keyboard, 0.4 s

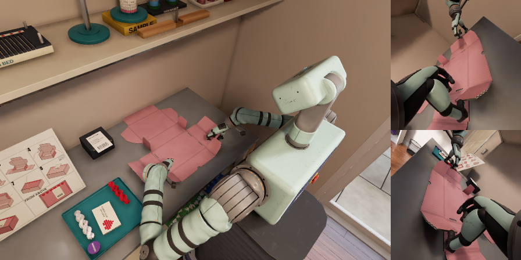R 198 963 828, -16 99 -3, -96 -17 -24, 27, tips 10 11 91, 13 65 92, 5 37 62. L -24 962 617, 4 99 16, -28 16 -95, 27, tips 11 -12 90, 13 -65 91, 5 -37 63. Base. Camera 1017, 8 73 68, 99 -10 0

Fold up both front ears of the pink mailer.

R> a35 r10 s34 j1 x5 thumb 3 1 -1 L> d36 r10 w33 i2 l1 x3 thumb 1 -1 0
